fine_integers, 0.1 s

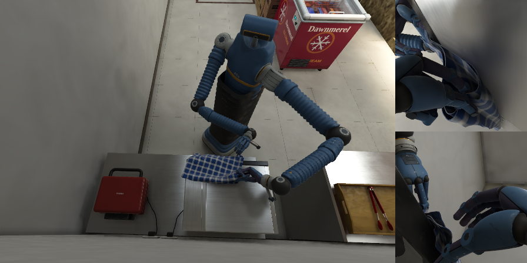R 543 466 1182, 97 24 -9, 8 2 100, 68, tips 15 0 143, 23 83 142, 6 82 142, -11 83 138. L 687 571 1242, 79 -51 -34, 61 67 42, 0, tips 15 -38 144, 23 -51 142, 1 -43 141, -10 -35 58. Camera 1007 640 2267, -30 -37 -88, -77 64 0
54310,46648,118192,11411,14537,13347,6803,1476,-48,14288,2324,8268,14218,626,8242,14241,-1057,8341,13751,68738,57089,124242,9488,16677,-685,0,1518,-3795,14383,2325,-5063,14153,128,-4269,14091,-951,-3531,5802

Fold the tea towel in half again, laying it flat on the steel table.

55558,47167,118302,11832,14487,12925,6829,1486,-61,14288,2321,8269,14220,622,8172,14239,-1053,8344,13753,68752,57041,124268,9492,16678,-683,0,1742,-6802,13722,2009,-3636,13520,515,-3081,13319,-954,-3538,5804
